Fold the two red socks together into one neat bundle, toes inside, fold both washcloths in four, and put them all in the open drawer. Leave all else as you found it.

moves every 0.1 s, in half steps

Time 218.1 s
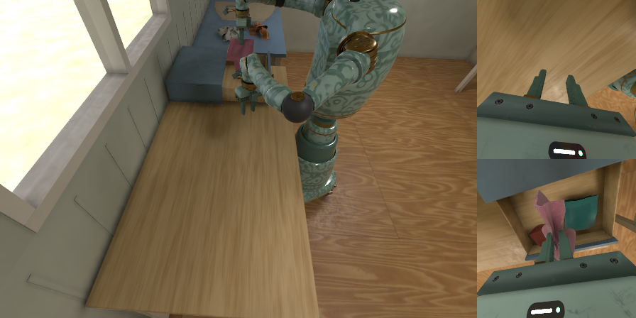C550 R507638567500600500509500600011e558599614 L515666457500600500587500550040e548608392

R502524500512498500500
R500542500520498500500
R500556500528498499500
R496558501534498498500
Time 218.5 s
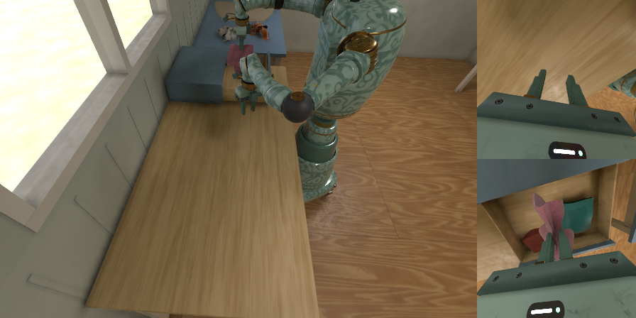C550 R507647567501599514508486599010e555601611 L515666457500600500587500550040e548608392

R494554499536498498500
R491548497534498498500
R491544495530498499500
R492542489522500498500e478522455
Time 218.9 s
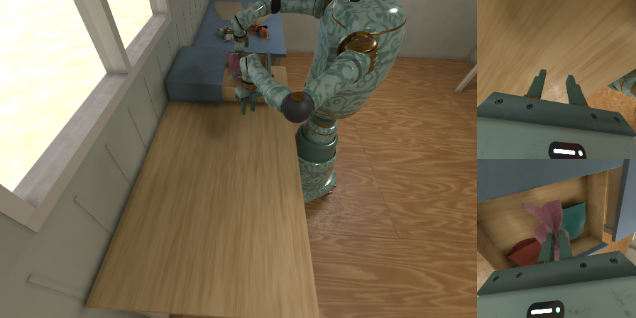C550 R505658566503592538506462592010e549603601 L515666457500600500587500550040e548608392

R491540483516500499500
R492538477510500500500
R492536475506500501500
R493534471
